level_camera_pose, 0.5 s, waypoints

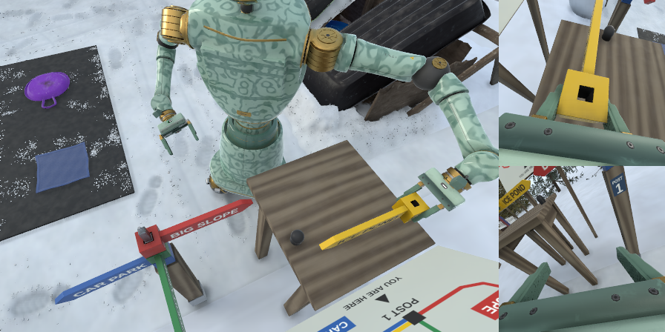R -257 869 691, 49 31 -81, -87 28 -41, 110. L 464 702 333, -67 69 -28, -39 0 92, 56. Base. Camera 1565, 1 83 56, 100 -1 0
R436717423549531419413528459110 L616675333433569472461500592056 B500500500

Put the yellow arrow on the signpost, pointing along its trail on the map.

L616675333433569472461500592044 B548381543
